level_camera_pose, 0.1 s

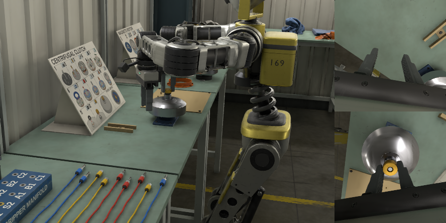R 14 438 1639, 1 100 0, -93 0 -37, 28. L -56 424 1379, 0 100 0, -30 0 95, 50. Base. Camera 560, 1 31 95, 100 -3 0
R504609660501600500407500463028 L486606595500600500470500595050 B500500500

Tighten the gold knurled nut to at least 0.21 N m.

R504609660501600500406501467000
